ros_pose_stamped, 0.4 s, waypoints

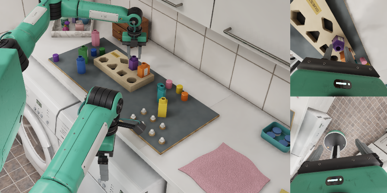R 471 -171 305, 0 0 -100, 0 -100 0, 110. L 507 658 115, 0 1 -100, 100 1 0, 39. Base. Camera 572 -866 1101, 0 78 -63, 100 3 3
right_pose: {position: {x: 0.4708, y: -0.1714, z: 0.3055}, orientation: {x: 1.000, y: 0.000, z: -0.001, w: 0.001}}
right_gripper: {position: 0.1100}
left_pose: {position: {x: 0.5066, y: 0.6575, z: 0.1152}, orientation: {x: -0.704, y: -0.710, z: -0.005, w: 0.002}}
left_gripper: {position: 0.0390}
base: {forward: 0.0000, left: 0.0000, turn_left: 0.000}

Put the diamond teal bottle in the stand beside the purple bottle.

right_pose: {position: {x: 0.4705, y: -0.1717, z: 0.3056}, orientation: {x: 1.000, y: -0.001, z: 0.000, w: 0.000}}
left_pose: {position: {x: 0.5393, y: 0.6075, z: 0.1509}, orientation: {x: -0.704, y: -0.710, z: 0.001, w: 0.001}}
base: {forward: 0.0002, left: -0.0004, turn_left: -0.001}
